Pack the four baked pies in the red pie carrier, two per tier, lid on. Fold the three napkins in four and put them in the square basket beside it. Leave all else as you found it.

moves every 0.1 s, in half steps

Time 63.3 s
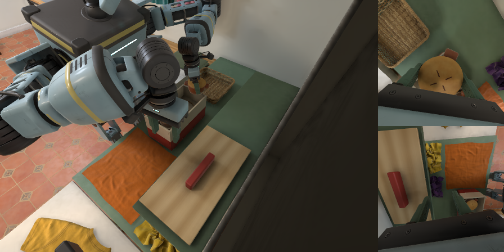C551 R489601322500600498413500549055e416566306 L513649434523597501501500400089e529581504

R537498461503528497500 L442502475500494503500e508488441
R547502457501516499500 L449512479501496501500e510502445
R557500453 L461522484500498500500e508512452
R563508453 L479534492e506520471
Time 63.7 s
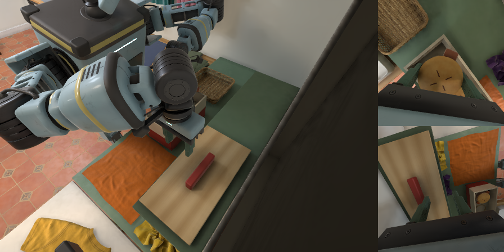C551 R498601312501600500420500561055e424566309 L502652430522597501505500400089e530581492

R563508456500500500500 L493534498e503520486
R552504466 L499526499
R537508475 L499520501
R518502487 L500508500
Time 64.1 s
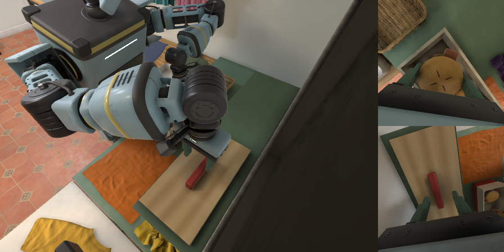C551 R510602304500600501421500561055e436568317 L501659429522598501505500400089e531585490

hold
R499500499
hold
R500502500 L500500500
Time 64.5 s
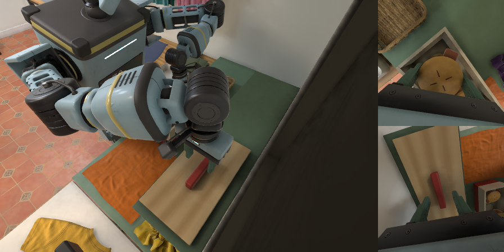C551 R510602304501600500420500561055e437568318 L501659429522598501505500400089e531585490

R501508499 L500508500
R504516496 L500520500500498500500
R505526493499500501500 L499534499
R505530493 L499544499
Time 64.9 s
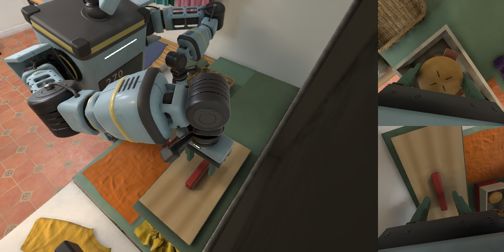C551 R511606303500600500420500561055e437569318 L501664429522598501506500400089e531588489

R503528497 L500542500
R500520500 L500536503
R499518499 L499526501
R500518500 L500518500
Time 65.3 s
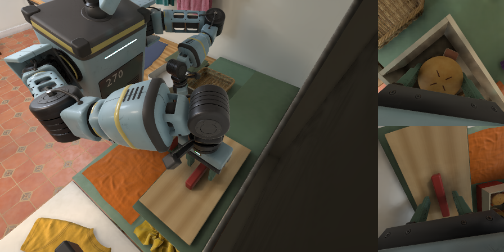C551 R511611302500600500420500561055e437572316 L501672430522598501505500400089e532594488

R500516500 L499510499
R500510500 L499506499
hold
hold
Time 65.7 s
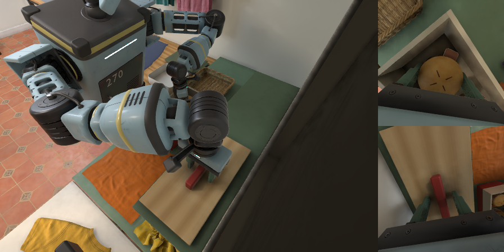C551 R511613302500600500420500560055e436573316 L501674429522598501505500400089e532595488

hold
R500500500500500500491 L500502500499500499511
hold
L500502500500500500500
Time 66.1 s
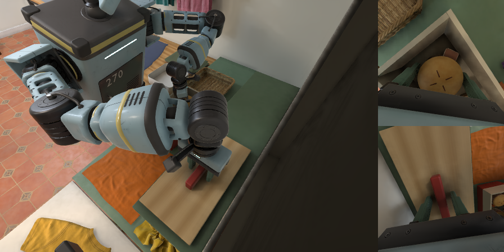C551 R511613302500600500420500561046e436573316 L501674429523597501505500400100e532596488

R500500500500500500491
hold
R500500500500500500491
hold
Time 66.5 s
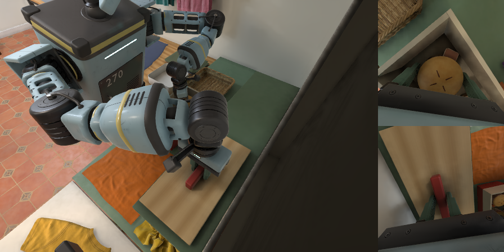C551 R511613302500600500420500561028e436573316 L501675429523597501505500400100e532596488

R500500500500500500491
hold
R500500500500500500491
hold
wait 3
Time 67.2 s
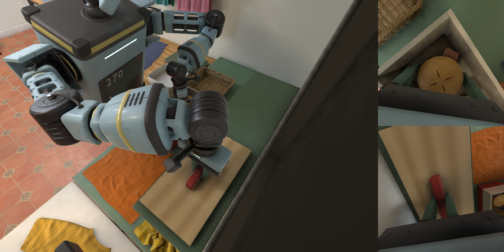C551 R511613302500600500420500560020e436573316 L501675429523597501505500400100e532596488

R500492500 L499484501
R499484501 L499466501e500472503
R496472504 L500446500
R490468509 L500434500
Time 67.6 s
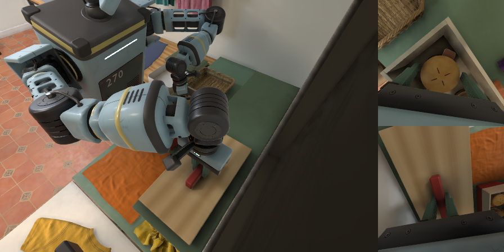C551 R511611303500600500420500560020e436572316 L501668429523597501505500400100e532591488

R470474530 L501430501
R450486549 L507432505
R438494557 L526440514501506501500
R436496561 L547454525501512501500
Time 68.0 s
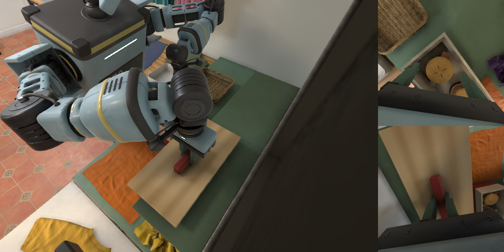C551 R502607312500600499420501561020e426570309 L503653431522598501504500400100e530582495

R438498562e449494474 L568474533501516501500e484486583
R439498561e453492478 L580488538501518501500e479498584
R439498561e458494481 L583496540501518501500e476508584
R438500560e464498484 L583498540499518501500e474512575
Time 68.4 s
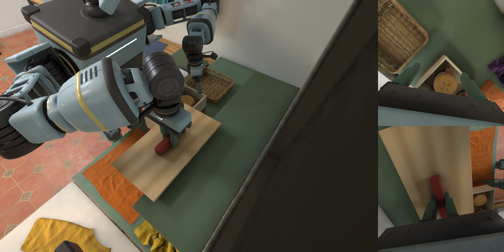C551 R489608325500600500420501561020e416569304 L520649438520598499491501400100e526582513

R439498561e468494489 L583496540500518500500
R443502563 L582496542501518501500
R454508569 L583496540501518501500
R467516576 L583496540501518501500
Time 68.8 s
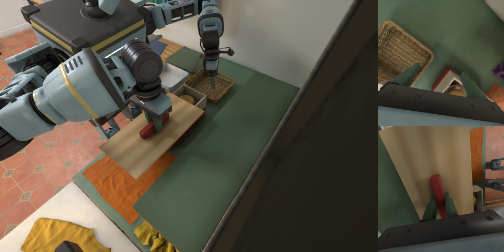C551 R478608337500600500420501561020e411568302 L536648446519598496479500402100e521584525

R485524581 L583496540500518500500
R501528581 L579496539499518501500
R509532581500498500500e550494525 L565498533501516501500
R515532581500498500500e555492531 L547498522500512500500
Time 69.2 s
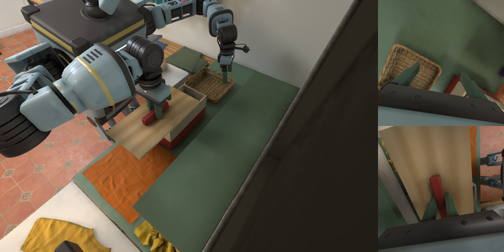C551 R476615357500600500420500560020e419568306 L555648455516599494465500406100e519586530

R516534580 L524498511
R516534577 L507498505
R515534579 L500500500
R516532580500498500500
